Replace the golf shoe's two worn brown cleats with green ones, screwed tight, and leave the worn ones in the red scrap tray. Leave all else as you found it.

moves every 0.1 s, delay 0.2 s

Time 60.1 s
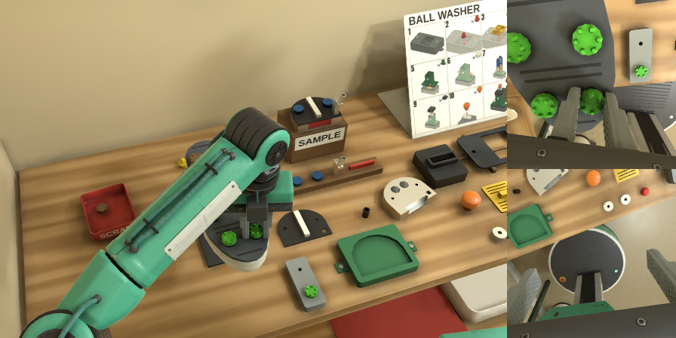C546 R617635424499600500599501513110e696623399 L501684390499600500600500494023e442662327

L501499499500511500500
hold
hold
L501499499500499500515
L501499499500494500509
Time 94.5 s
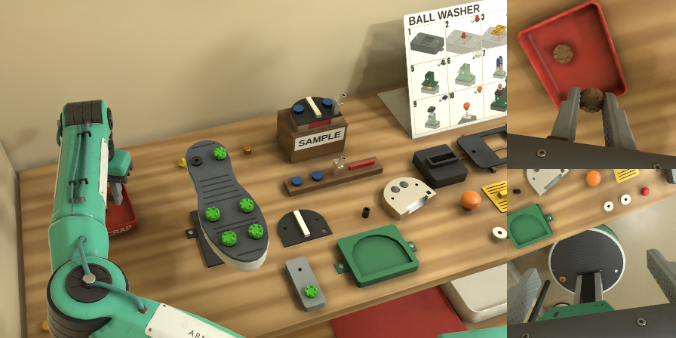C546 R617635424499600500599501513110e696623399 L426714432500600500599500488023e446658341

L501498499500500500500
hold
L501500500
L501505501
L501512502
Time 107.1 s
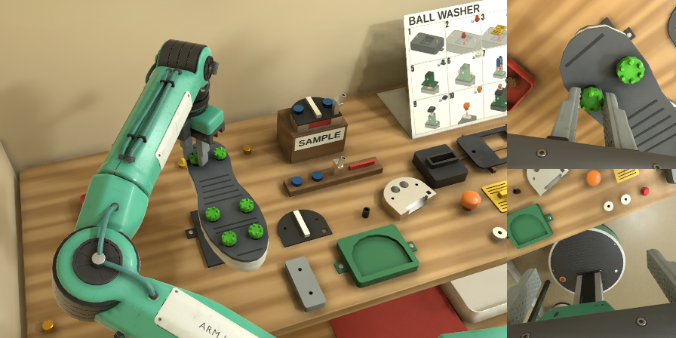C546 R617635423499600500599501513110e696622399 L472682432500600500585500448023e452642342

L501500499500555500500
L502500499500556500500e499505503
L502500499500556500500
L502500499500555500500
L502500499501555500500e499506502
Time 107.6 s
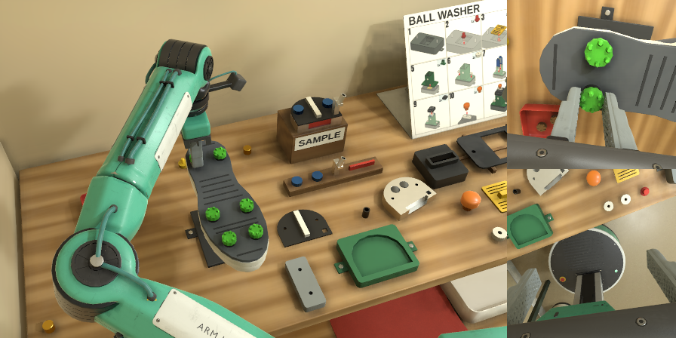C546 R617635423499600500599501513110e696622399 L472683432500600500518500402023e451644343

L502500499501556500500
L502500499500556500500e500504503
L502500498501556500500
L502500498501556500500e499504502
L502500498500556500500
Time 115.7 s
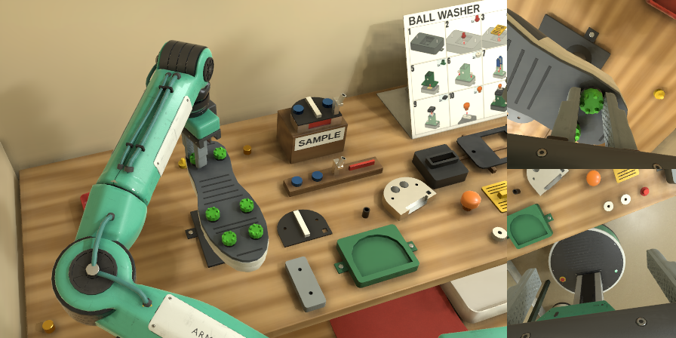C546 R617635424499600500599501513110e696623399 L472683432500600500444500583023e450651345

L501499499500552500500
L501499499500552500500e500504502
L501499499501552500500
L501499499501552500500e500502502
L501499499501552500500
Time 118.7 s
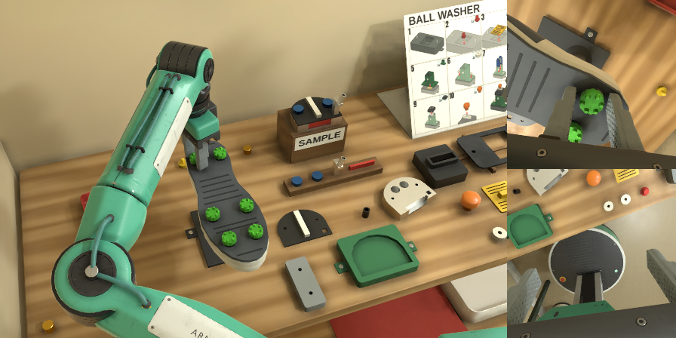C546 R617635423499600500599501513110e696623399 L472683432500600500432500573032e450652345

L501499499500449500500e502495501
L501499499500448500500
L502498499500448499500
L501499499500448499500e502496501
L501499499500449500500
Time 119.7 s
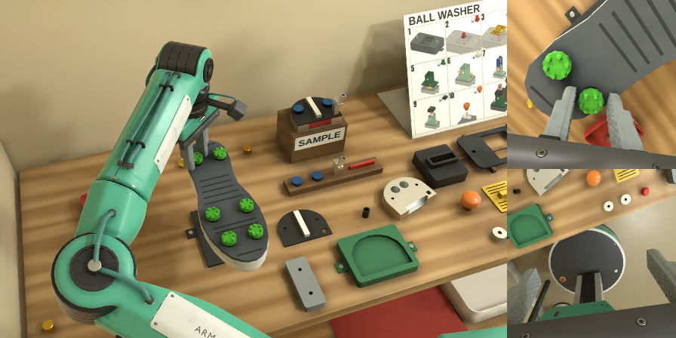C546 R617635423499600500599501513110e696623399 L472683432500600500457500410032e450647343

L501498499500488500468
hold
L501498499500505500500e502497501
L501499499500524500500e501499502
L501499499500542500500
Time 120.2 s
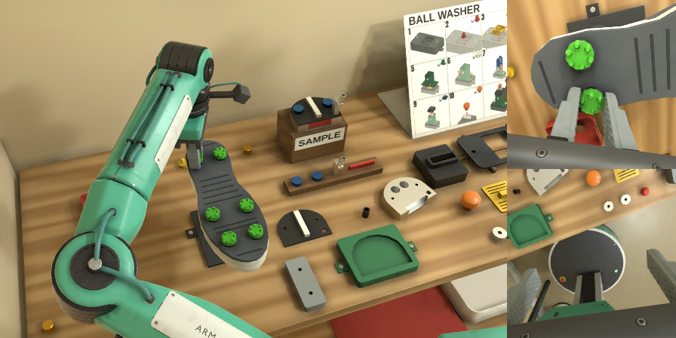C546 R617635424499600500599501513110e696623399 L472683432500600500493500400023e451646343

L501499499500550500500
L501499499500552500500e500504502
L501499499500552500500
L501499499500552500500e500504502
L501499499501552500500
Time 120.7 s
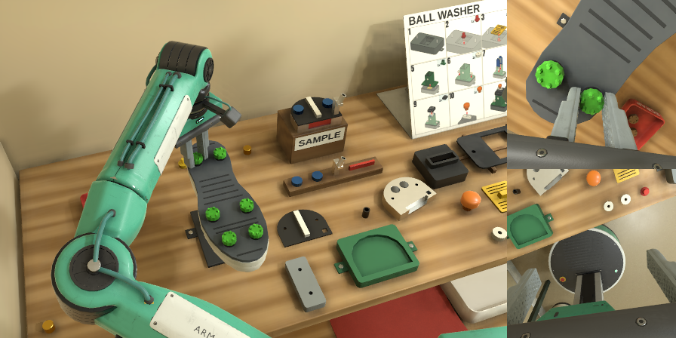C546 R617635424499600500599501513110e696622399 L472683432500600500422500437023e450648344

L501499499501552500500e500503502
L501499499500552500500
L501499499500552500500
L501499499500552500500e500503502
L501499499500552500500
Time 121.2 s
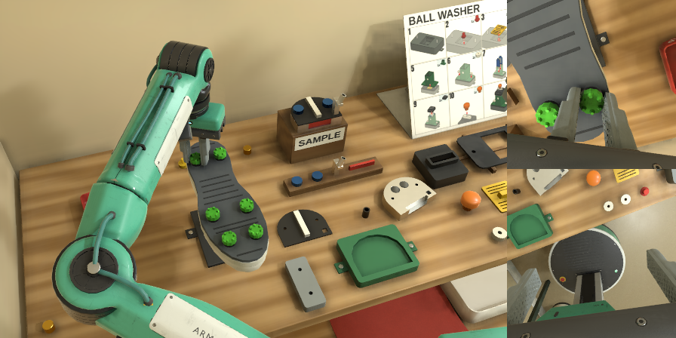C546 R617635423499600500599501513110e696623399 L472684432500600500404500529023e450650345

L501499499500551500500
L501499499500551500500e500502502
L501499499500552500500
L501499499500552500500
L501499499500552500500e500504501
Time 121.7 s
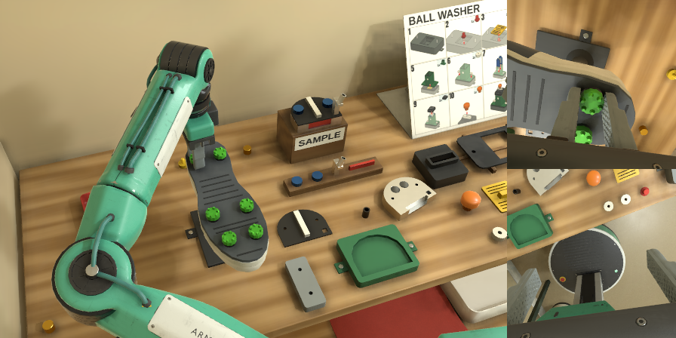C546 R617635423499600500599501513110e696622399 L472684432500600500470500595023e450652345

L501499499500552500500
L501499499500552500500e501501503
L501499499500552500500
L501499499500552500500
L501499499500552500500e500504502
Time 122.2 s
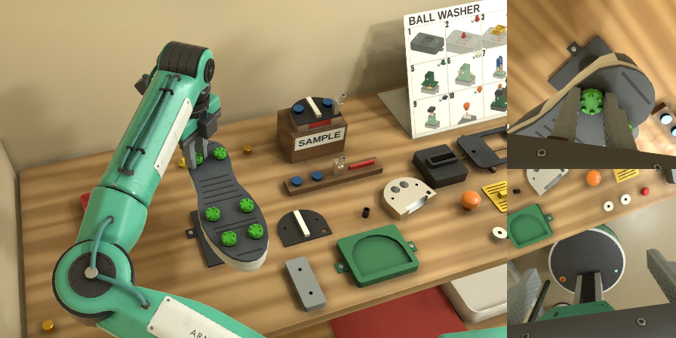C546 R617635423499600500599501513110e696623399 L472684432500600500563500578023e449653346

L501499499500552500500
L501499499500548500500e501501502
L501499499500530500500
L501499499500511500500
hold
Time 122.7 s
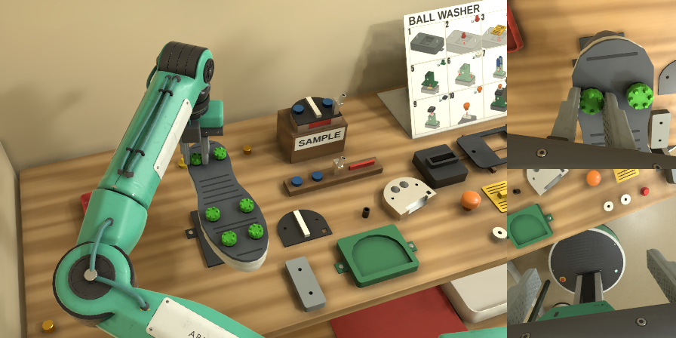C546 R617635424499600500599501513110e696623399 L472684432500600500600500498023e449655346

hold
L501499499500499500514
L501499499500494500509
L501499499500477500500
L501498499500459500500
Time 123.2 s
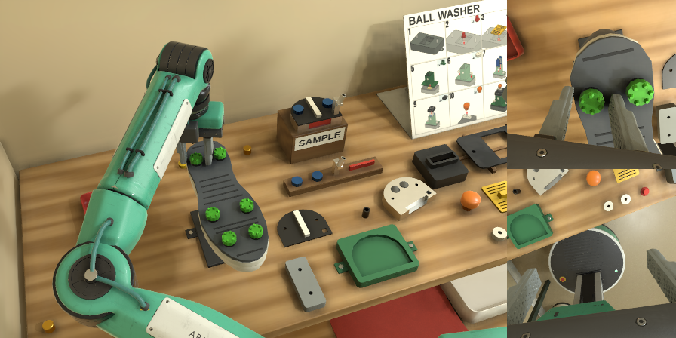C546 R617635423499600500599501513110e696623399 L472684432500600500600500495036e449655346

L501498499500450500500e501496500
L502499499500448500500
L502499499500448500500
L501499499500448500500e502495502
L501498499500449500500
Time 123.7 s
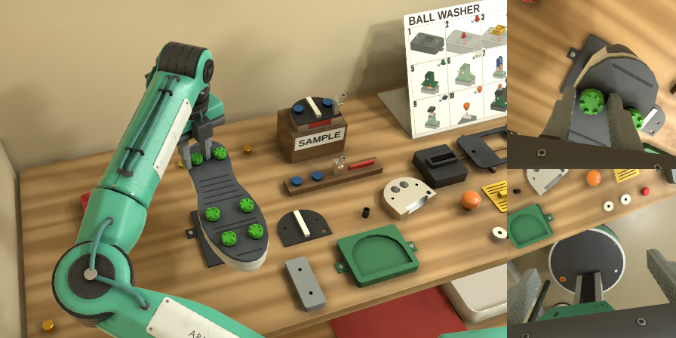C546 R617635423499600500599501513110e696622399 L472684432500600500572500569032e449654346

L501498499500449501500
L501499499500448500500e502497502
L501499499500448500500
L501498499500449500500
L501498499500449500500e502495501
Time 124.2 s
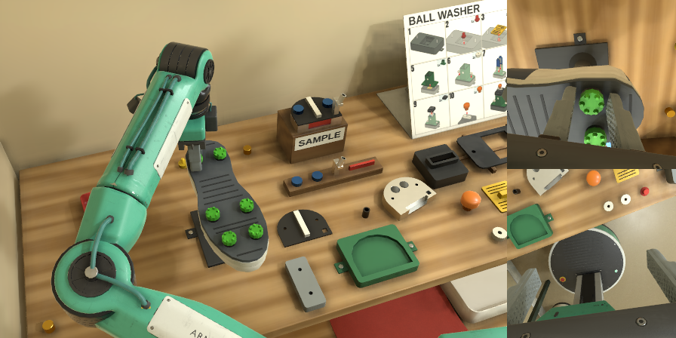C546 R617635424499600500599501513110e696623399 L472684432500600500484500599032e449652345

L501499499500448500500
L502499499500448500500
L501499499500449499500e501497501
L501498499500449499500
L501498499500448500500e502494501
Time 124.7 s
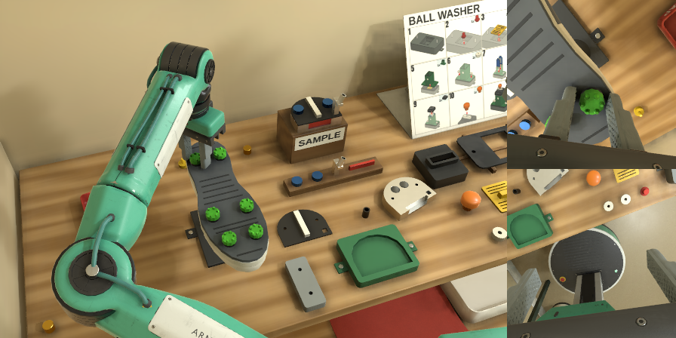C546 R617635423499600500599501513110e696623399 L472684432500600500409500542032e450651345

L501499499499448500500
L501498499500448500500
L501499499500449500500e502495500
L501499499500449500500
L501498499500448500500
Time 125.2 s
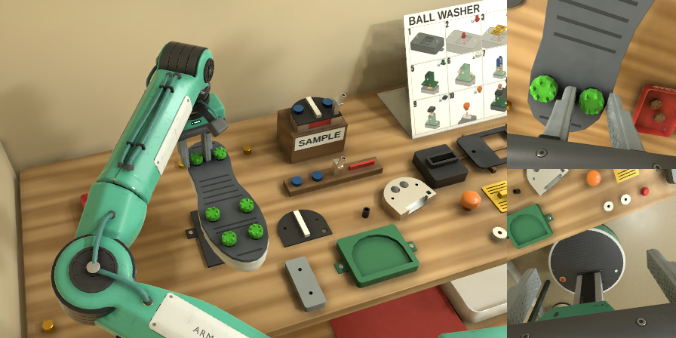C546 R617635424499600500599501513110e696622399 L472684432500600500414500449032e450649344

L501498499500448500500e502495500
L501499499500452500500
L502499499500469500500
L502499499500488500468
hold
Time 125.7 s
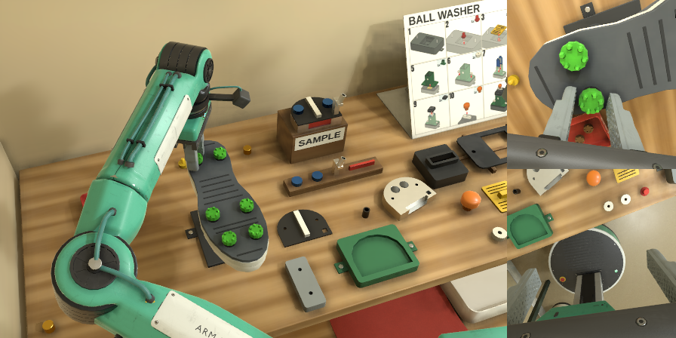C546 R617635423499600500599501513110e696622399 L472684432500600500488500401032e451646343

L501499499500505500500
L501499499500525500500
L501499499501545500500e500502502
L501499499501553500500
L501499499500555500500
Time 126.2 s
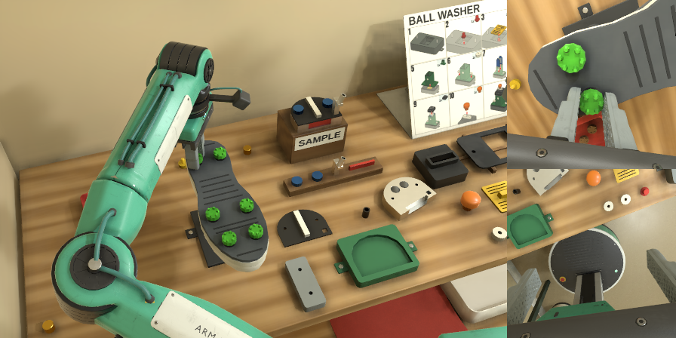C546 R617635424499600500599501513110e696622399 L472684432500600500469500405023e451647344

L501499499500555500500e500504503
L501499499501555500500
L501499499501555500500
L501499499500555500500e500504502
L501499499500555500500
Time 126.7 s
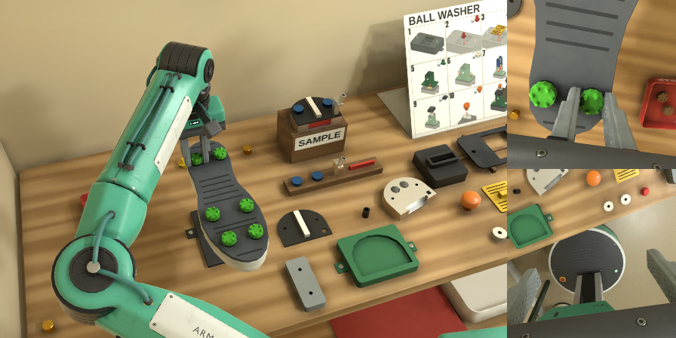C546 R617635424499600500599501513110e696622399 L472684432500600500402500478023e450649344

L501499499500555500500e500503501
L501499499500555500500
L501499499500555500500e500504503
L501499499500555500500
L501499499500555500500e500503501
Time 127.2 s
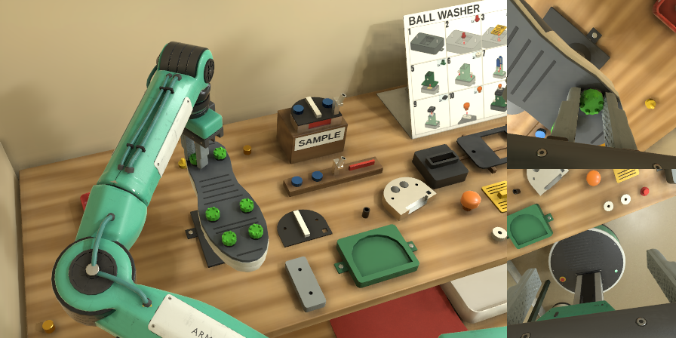C546 R617635423499600500599501513110e696623399 L472684432500600499432500573023e450651345

L501499499500555500500
L501499499500554500500e500503501
L501499499500548500500
L501499499500540500500
L501499499500532500500
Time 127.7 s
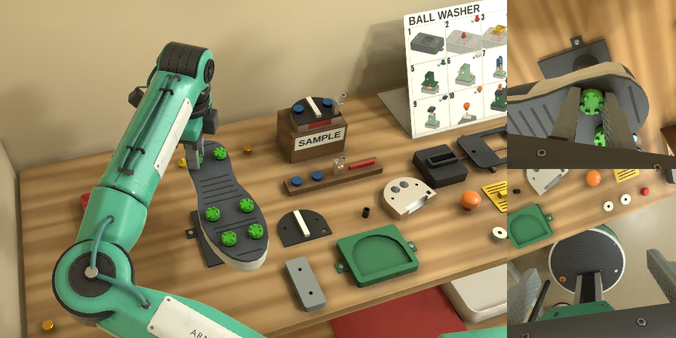C546 R617635424499600500599501513110e696623399 L472684432500600500526500597023e449653345

L501499499500524500500e501499501
L502499499500514500500
L502499498500507500500
hold
hold
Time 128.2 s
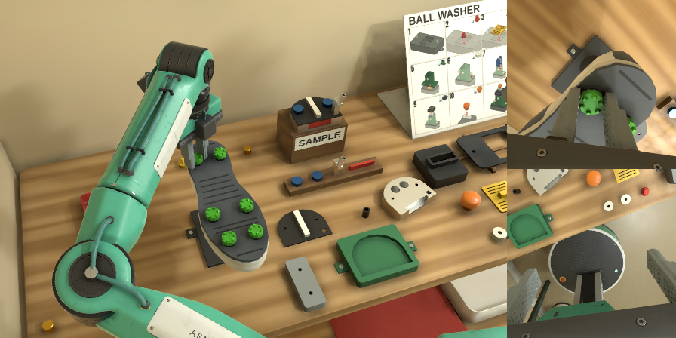C546 R617635424499600500599501513110e696623399 L472684433500600500563500577024e449653346

L501499498500502500514
L501499498500502500509
hold
hold
L502496500
L502490500
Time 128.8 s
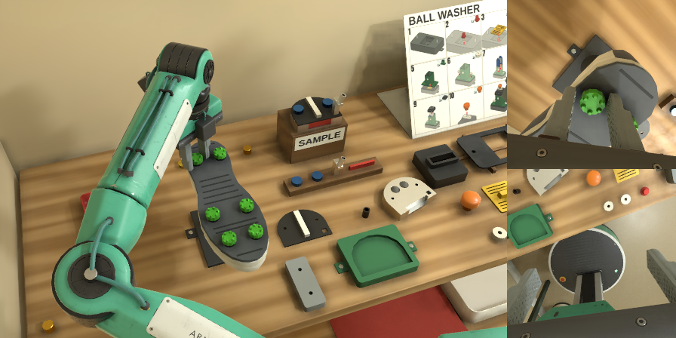C546 R617635423499600500599501513110e696623399 L472684432500600500565500576033e449653345

L501483499500500500537
L501477499
L502469497
L504463494e507483502
L508463486e506477494
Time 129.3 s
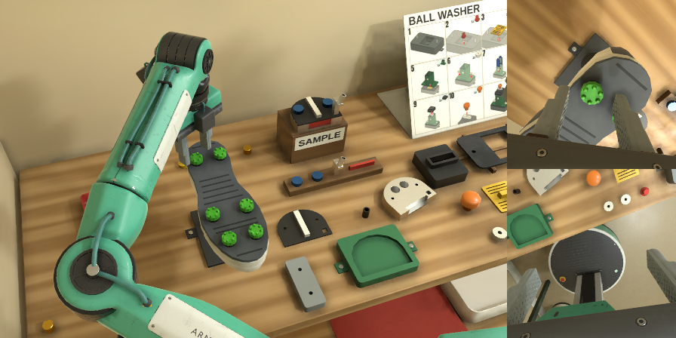C546 R617635423499600500599501513110e696623399 L472678432500600500565500576056e450651347

L513468475e503476486
L517477467e499480477
L519486464e496486474
L518492466e495495478
L516495471e495501485
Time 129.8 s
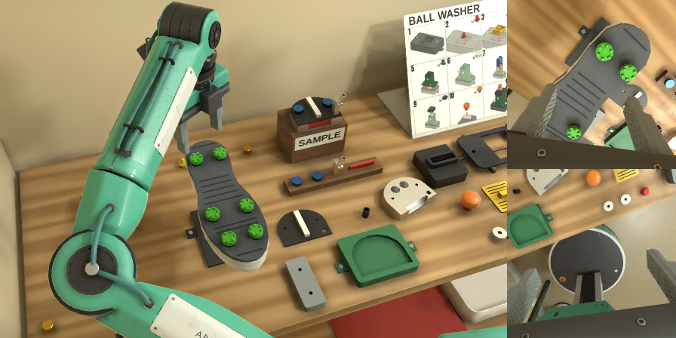C546 R617635423499600500599501513110e696623399 L477661423500600500565500576070e452641340

L512497477e496503490
L509497483
L506498489
L504498495
hold
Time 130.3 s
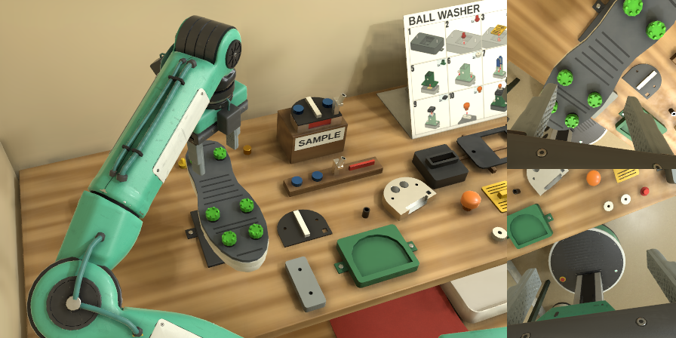C546 R617635424499600500599501513110e696623399 L484659409500600500565500576070e449640331

hold
hold
hold
hold
hold
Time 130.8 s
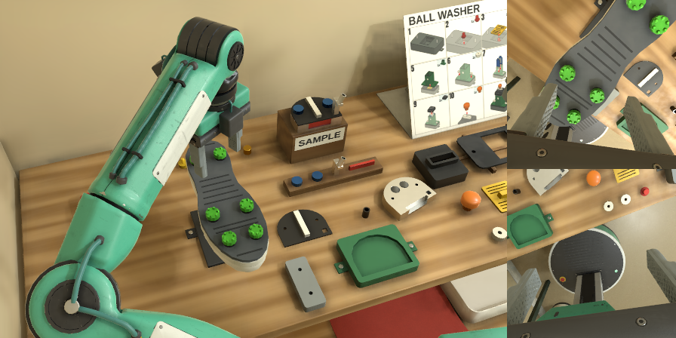C546 R617635424499600500599501513110e696623399 L485659408500600500565500576070e449641331

hold
hold
hold
hold
hold
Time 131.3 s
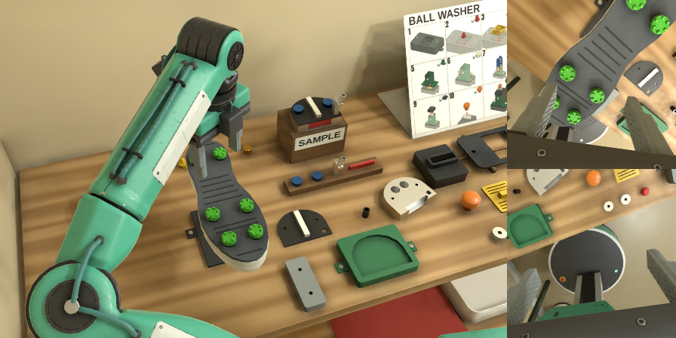C546 R617635423499600500599501513110e696623399 L485659408500600500565500576070e449641331

done
